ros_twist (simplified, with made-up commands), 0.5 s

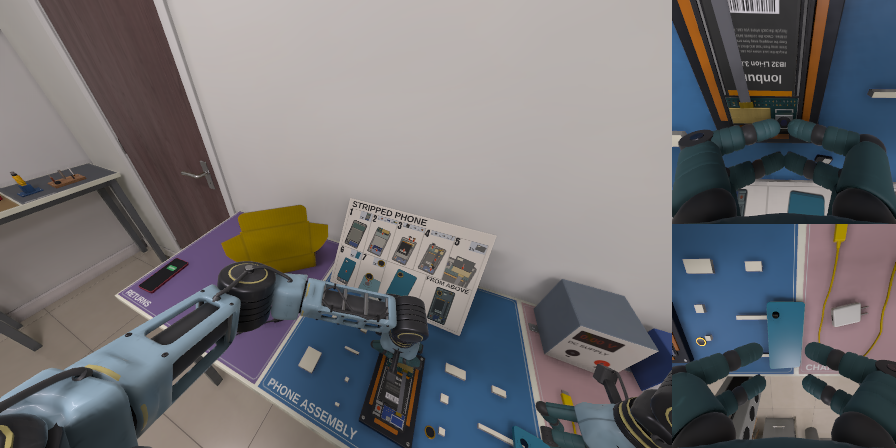R 297 -339 131, 0 1 -100, -20 -98 -1, 36, tips 19 -26 110, 19 26 110, -19 26 110, -19 -26 110. L 434 -64 22, 17 -3 -99, 19 98 0, 6, tips 19 11 109, 19 -11 109, -19 -6 108, -19 7 108. Base. Camera 137 19 645, 77 20 -61, 25 -97 0

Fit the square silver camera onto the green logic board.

right_twist: {linear: {x: 0.000, y: 0.000, z: 0.000}, angular: {x: 0.00, y: 0.00, z: 0.00}}
right_gripper: {position: 0.036}
right_thumb: {thumb_x: 0.000, thumb_y: 0.000, thumb_z: 0.000}
right_index: {index_x: 0.000, index_y: 0.000, index_z: 0.000}
right_middle: {middle_x: 0.000, middle_y: 0.000, middle_z: 0.000}
right_ring: {ring_x: 0.000, ring_y: 0.000, ring_z: 0.000}
left_twist: {linear: {x: 0.000, y: 0.000, z: -0.016}, angular: {x: 0.00, y: 0.00, z: 0.00}}
left_gripper: {position: 0.000}
left_thumb: {thumb_x: 0.000, thumb_y: 0.000, thumb_z: 0.000}
left_index: {index_x: 0.000, index_y: 0.000, index_z: 0.000}
left_middle: {middle_x: 0.000, middle_y: 0.000, middle_z: 0.000}
left_ring: {ring_x: 0.000, ring_y: 0.000, ring_z: 0.000}
cmd_vel: {linear: {x: 0.000, y: 0.000}, angular: {z: 0.000}}
